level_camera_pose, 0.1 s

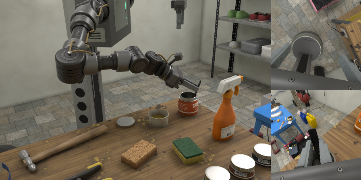R 224 438 982, 85 52 -3, -4 0 -100, 15. L 213 248 1333, 0 100 0, -27 0 -96, 110. Camera 555, -2 41 91, 100 4 0
R556610495585552497496500400015 L553562583500600500473500404110

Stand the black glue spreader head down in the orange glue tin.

R556609495585552497496500400046
